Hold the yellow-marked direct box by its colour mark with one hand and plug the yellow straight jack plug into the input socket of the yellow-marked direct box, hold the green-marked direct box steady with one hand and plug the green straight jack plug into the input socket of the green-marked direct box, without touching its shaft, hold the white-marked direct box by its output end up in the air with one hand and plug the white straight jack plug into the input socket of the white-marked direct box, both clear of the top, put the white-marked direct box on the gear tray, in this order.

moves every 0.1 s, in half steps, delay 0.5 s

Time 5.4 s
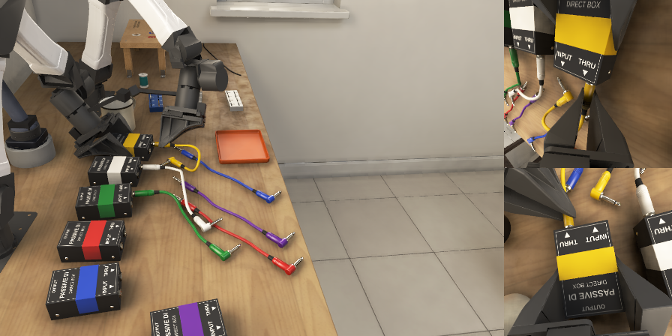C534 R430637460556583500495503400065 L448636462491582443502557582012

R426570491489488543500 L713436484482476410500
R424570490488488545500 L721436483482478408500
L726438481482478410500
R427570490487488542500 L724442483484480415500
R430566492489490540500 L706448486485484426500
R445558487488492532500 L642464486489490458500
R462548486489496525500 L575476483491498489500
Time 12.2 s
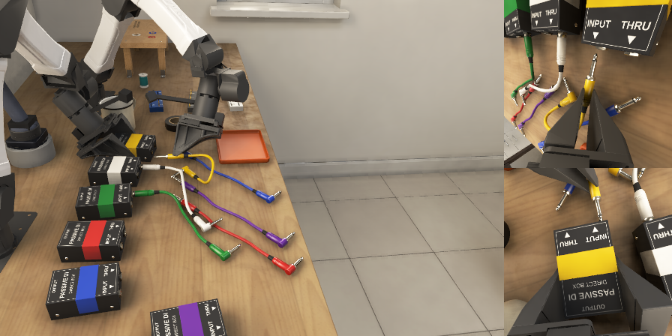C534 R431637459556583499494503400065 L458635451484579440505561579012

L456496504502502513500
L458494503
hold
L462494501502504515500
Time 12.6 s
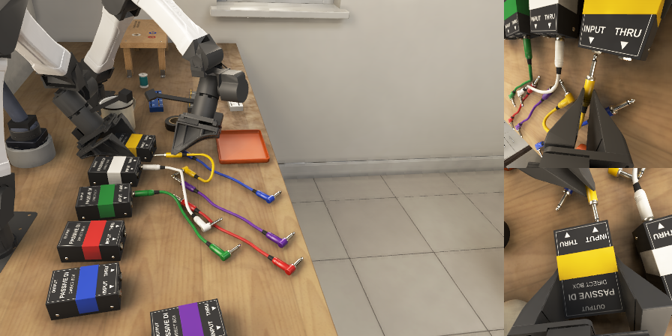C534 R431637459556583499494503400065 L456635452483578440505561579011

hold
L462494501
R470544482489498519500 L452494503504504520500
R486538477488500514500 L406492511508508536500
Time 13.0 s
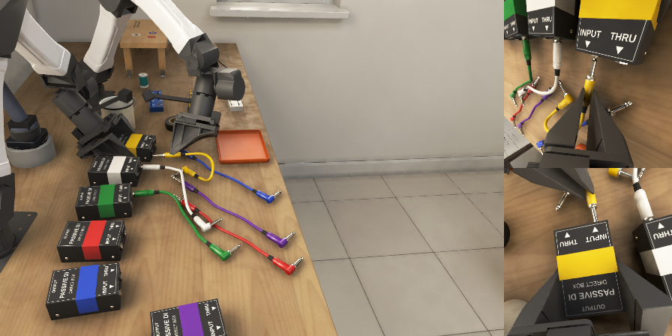C534 R431637459556583499494503400065 L455635453485579440505561579012

R505530473486502507500 L351488522513510559500
R518522468486504498500 L297478533519514582500
R530514465485506493500 L252470541524516603500
R538512462484508491500 L245468543526516607500
L246468542
L242470544528518611500
R539512465485508493500 L251476543530518611500
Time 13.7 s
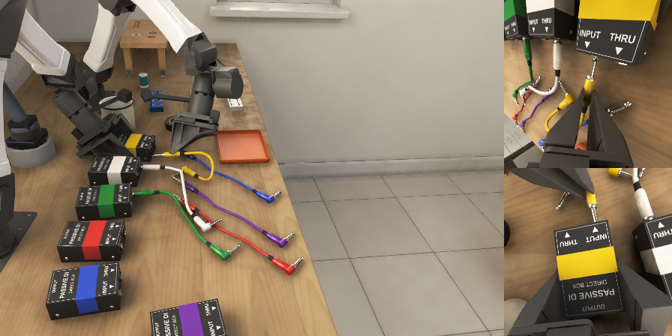C534 R431637459557582499494503400065 L453635453485578439506562578012

R525514471489506498500 L310492539525514590500
R507518480492502503500 L382508530516510561500
R488522487494500510500 L459512517509504529500
R474524493495496515500 L519508503503498503500
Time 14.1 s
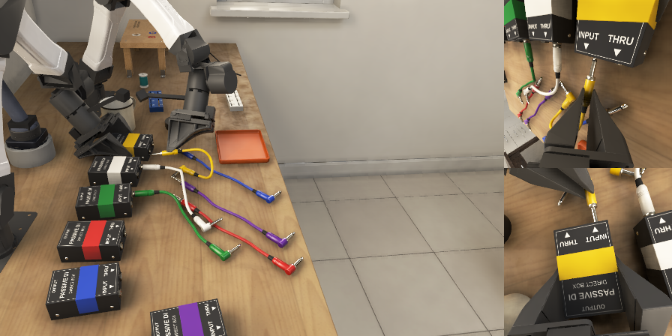C534 R431637459557582499494503400065 L451634453489577438509563577012

R486512498498498509500 L502498501502498507500
R504500498499500502500 L462492501503502518500
R506500500499500502500 L451494505503502521500
R503500500
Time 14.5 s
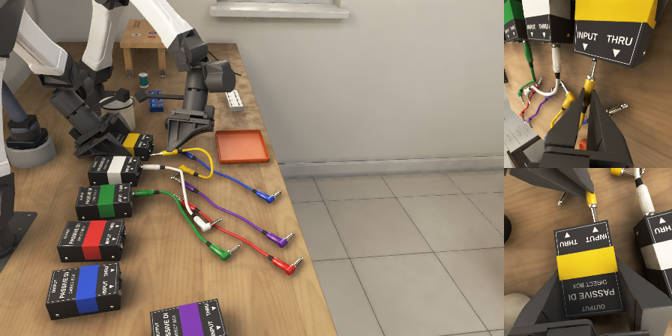C534 R430637459556583500495504400065 L453636453491579439510562578012

hold
hold
L488502505501504517500
L509506505500506518500
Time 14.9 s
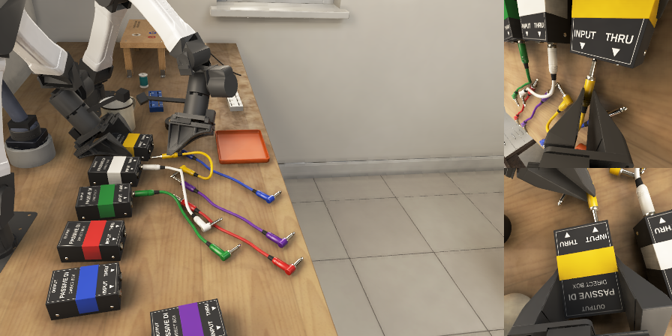C534 R431636460557582500495504400065 L453636453490579439509561579012

L517504502502506523500
L517494499502506523500
L513478501
L509468502496502505500
L503474503497500500500
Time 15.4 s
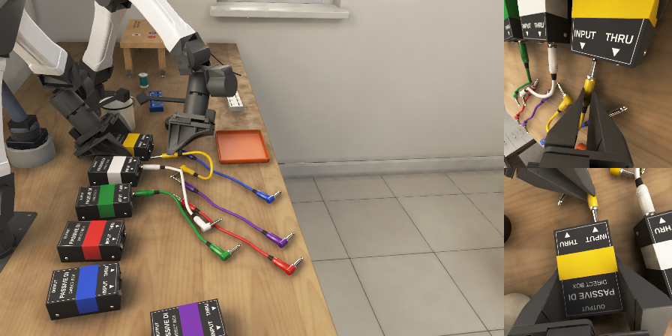C534 R431637459556583500495504400065 L454636453489579439508561578012

L503486500
hold
hold
hold
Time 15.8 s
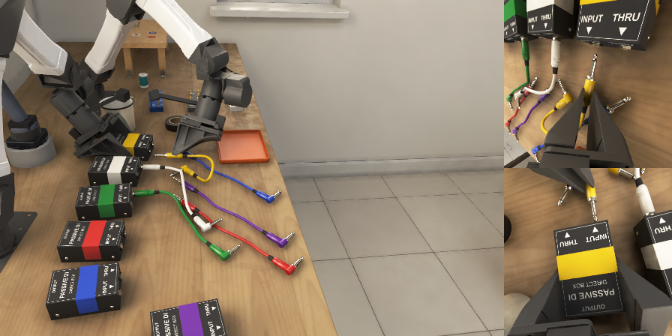C534 R431637460556583500495504400065 L457636454477578441504561579012

L499498502499498504500
L493506505502498510500
L489502501
L484498497499500502500
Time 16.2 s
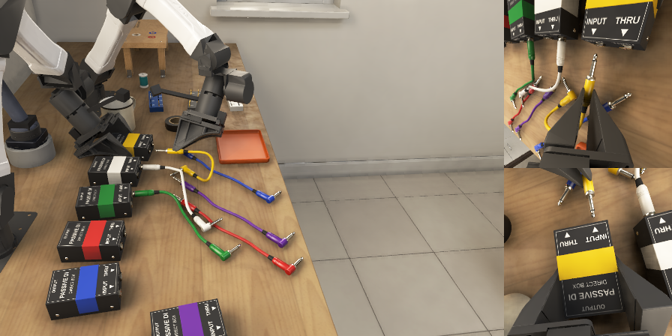C534 R431637460556583500495504400065 L457634454477577441504562579012

L476496500499500504500
L466498502501502508500
L463496500501502508500
L458494503501502508500
L464494505
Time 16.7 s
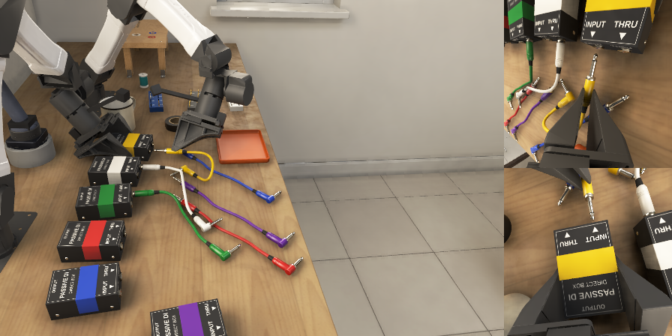C534 R431637460556583500495504400065 L456634454475577441502561579012

hold
hold
R510516485493502505500 L420490510508506533500
R518528473488504505500 L368482518512508556500
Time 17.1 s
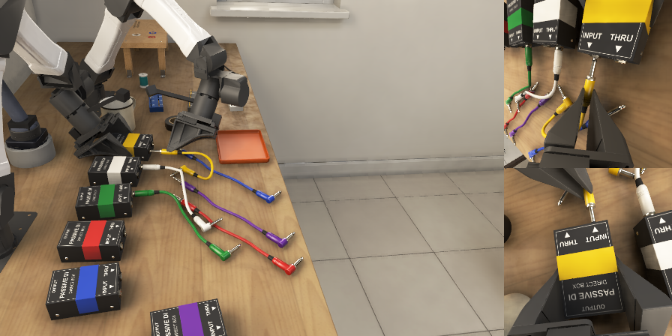C534 R431637460556583500495504400065 L451634454473576441501562579012

R532522467486506498500 L325468525518510574500
R543514463484508491500 L291458533523510592500
R546512463 L281454535527512597500
R546512463484510491500 L293452534
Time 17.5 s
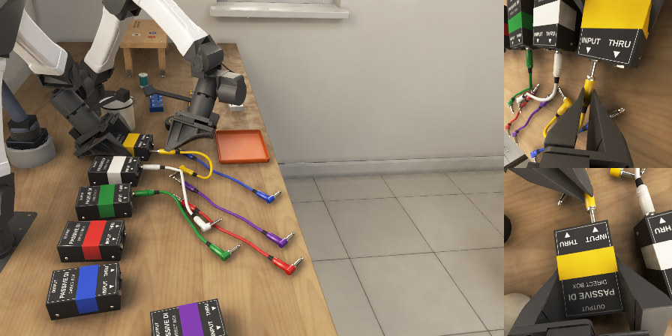C534 R431637459556583500495503400065 L451634454474576441502562578012

L294452536
R541514464485508493500 L301456537528512590500
R528516474489504498500 L356474528525510569500
R512520484492502503500 L425494519517508541500
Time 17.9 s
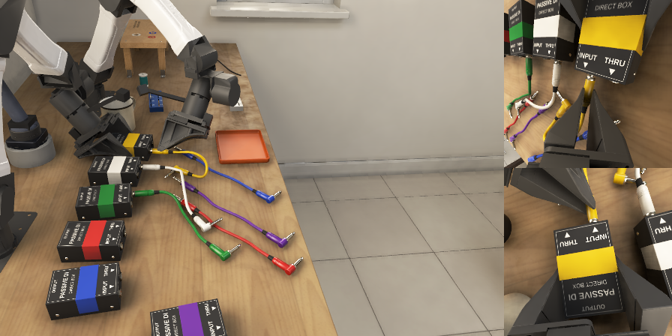C534 R431637459557582500495503400065 L445634454471574440499563578012

R492522491494500510500 L498506509509502511500
R480522499495496515500 L558508500500496484500
R489510501498498509500 L543504500501498487500
R500498500500498500500 L508500499501500498500
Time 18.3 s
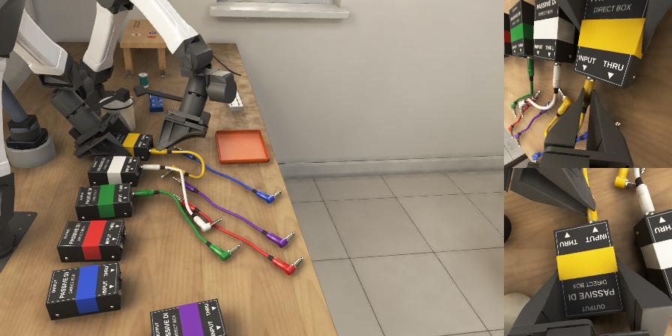C534 R431637459556583499494503400065 L445634454474575438501564577012

R502496501 L501500498500500500500
R499498502
L503502500
R499498502500498500500
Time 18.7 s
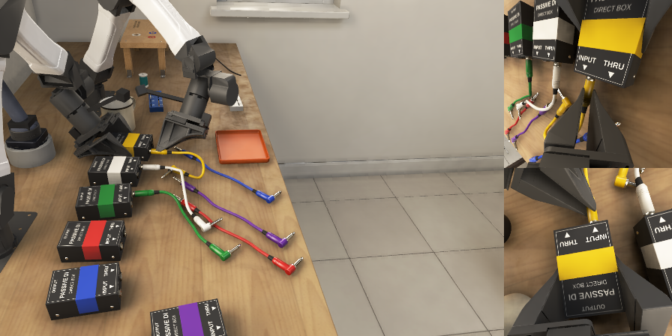C534 R430637460555583500494503400065 L447635455474576440502563578012

hold
hold
R503496500500498500510 L503502500501500498516
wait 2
R499498502500500500500
R500496500 L502498501
R503486500 L503492505500500500500
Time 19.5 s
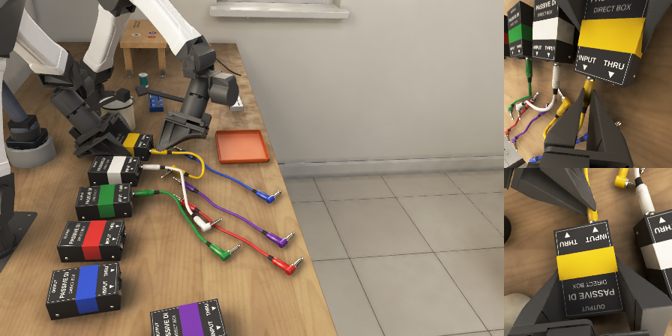C534 R430636460556583500494504400067 L447635454474576440502562578012

R500470503 L505480512
R497444503 L513458522498500499500
R496424502506506500500 L520438523494500498500
R496426483520526501500 L522424490483502496500
R492444464534548506500 L521420449473502495500
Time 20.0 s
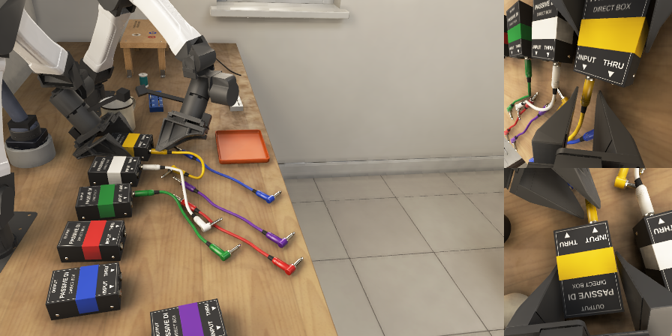C534 R430636459556583500495503400075 L447635455474576441502562578028

R486466448543564508500 L519424424467502492500
R485480447549570508500 L515426412463504491500
R489486445549572508500 L512428407463504491500
R490490441546572508500 L513428406463504491500
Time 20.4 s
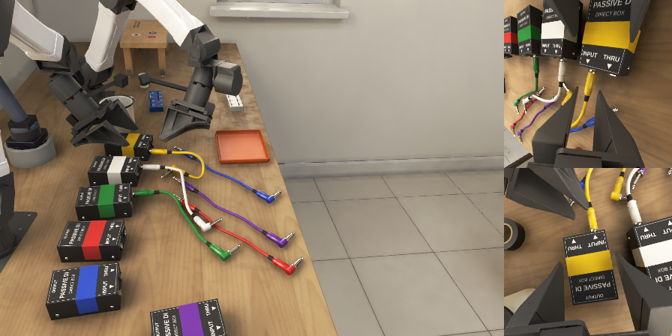C534 R430624459556583500488508401075 L450625457474574438503565576028

R489490440545574510500 L511438414467502492500
R486492440543574511500 L508452427471502494500
R486494440543574511500 L505468446480502496500
R486498440542574510500 L502478464486502498500
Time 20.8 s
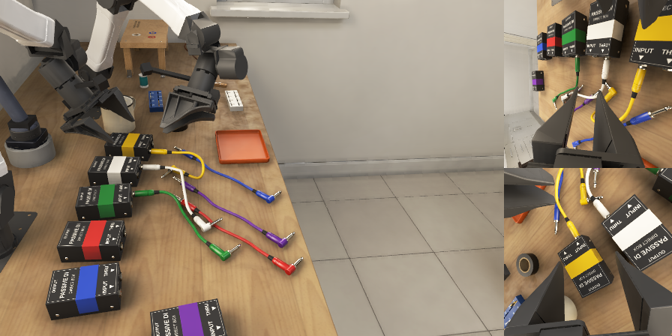C534 R428619449552585502446534423075 L453611441476559423508581559028

R486502440540574511500 L500488482
R487504441540576511500
R485508442539576513500
R482510442538576512500 L500500497
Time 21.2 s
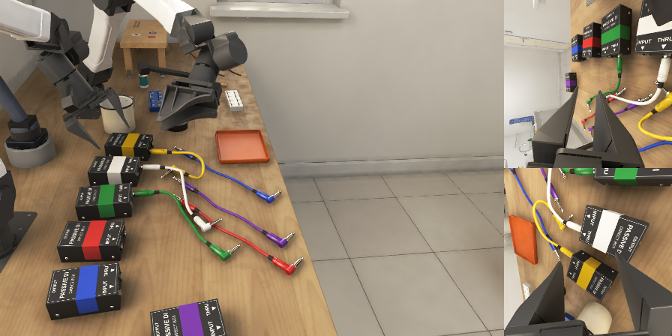C534 R426618439548588503419546465075 L455602428478545413512589543028

R482514439536576513500
R483514437536578513500
R484514439535578515500
R486512443534576513500
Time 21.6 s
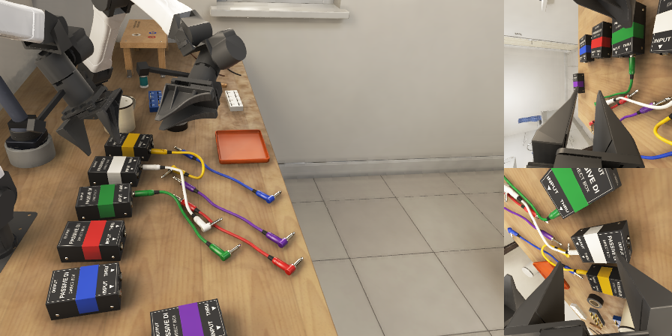C534 R424618428544590505412542523075 L455600425478541412513591540028

R488512447531570513500
R490510454526562512500
R490510465519546509500
R491508477512530505500
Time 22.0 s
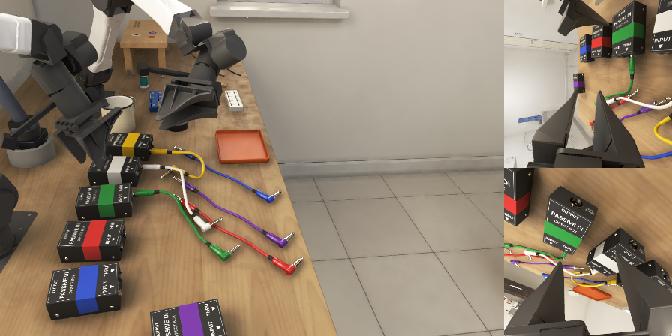C534 R421620417540592506435523572075 L455600425478541412513591539028

R493506486506516505500
hold
hold
hold
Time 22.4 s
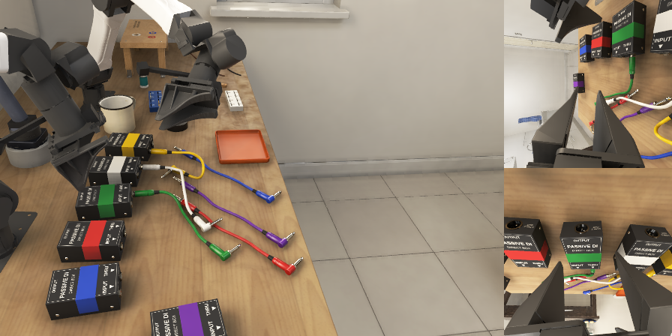C534 R420622407536593508473502596075 L455600425478541412513591539028

R502512501502500501500
R506522502502498504500
R510536504503498505500
R513544506505498504500
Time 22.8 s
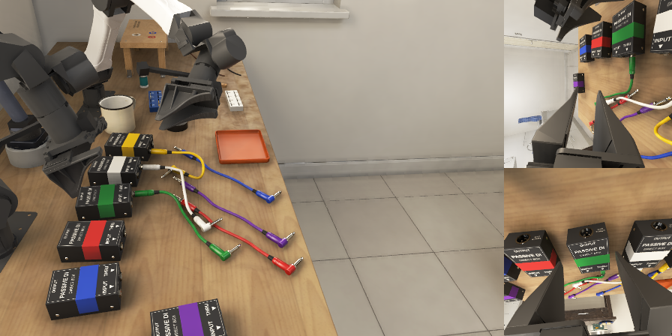C534 R419623405535593508483498599075 L455600425478541412513591539028

R507550504503500503500
R503550500
R501544498
R500536500
hold
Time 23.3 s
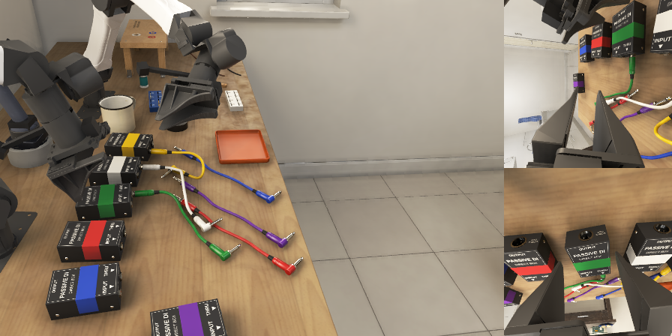C534 R421627405533594510482496598075 L455600425478541412513591539028

R499510502
hold
R499504502502500501496
hold
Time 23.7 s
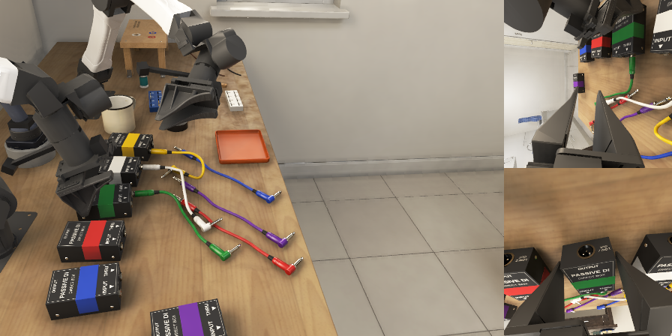C534 R421636405533594510483495598075 L455600425478541412513591539028

R497502500502498501484
R500500500
R500498500500500500500
hold
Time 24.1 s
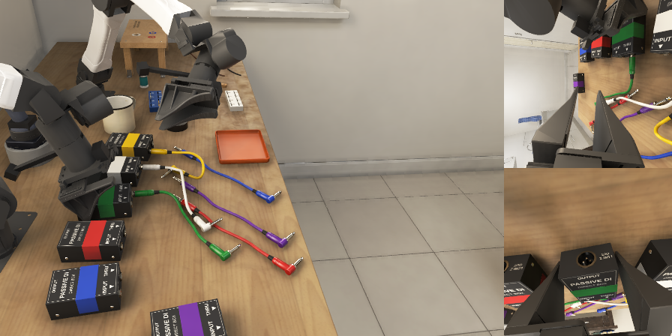C534 R422638406533594510483495598073 L455600425478541412513591539028

R506486505503500497500
R519464511507502492500
R525438517509500487500
R530414518510500485500
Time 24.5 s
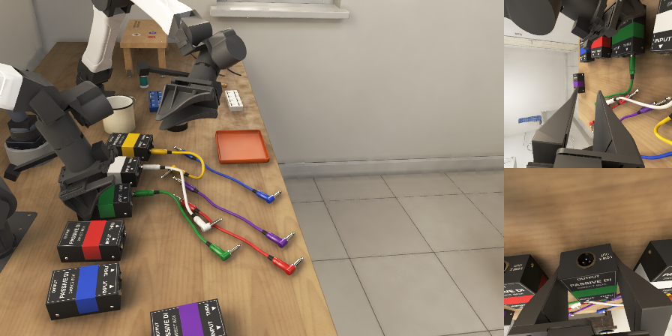C534 R421638406532594511482495598065 L455600425478541412513591539028

R531402516511502478500
R537400519512502468500
R542408518514502459500
R542422518514502459500
R535442515513502469500
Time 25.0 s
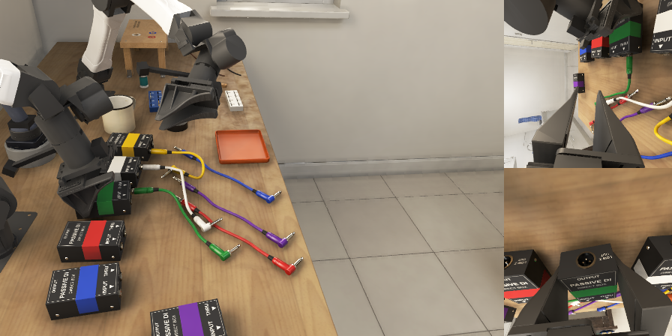C534 R422632406534594511482495598065 L455600425478541412513591539028

R528458514510502479500
R524468515509502484500
hold
hold
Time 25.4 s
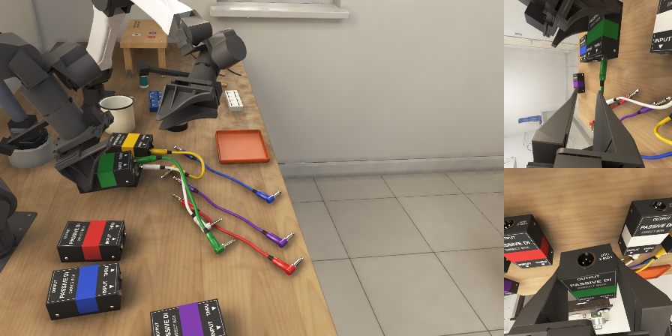C534 R426618407545588514482493598065 L455600425478541412513591539028

hold
hold
hold
L496510486
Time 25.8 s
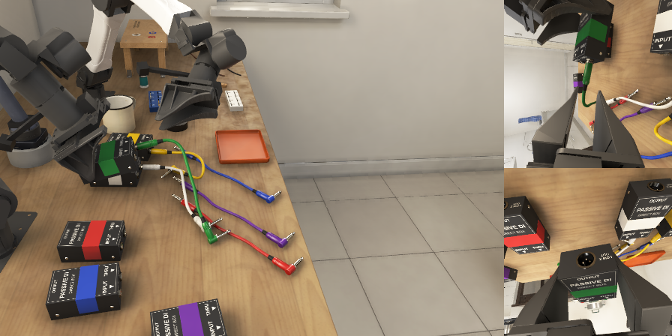C534 R428614408552584516481493598065 L455600425478541412513591539028

L493518475502500501500
L486522464
L483520456
L483518456501502498500
L484520460
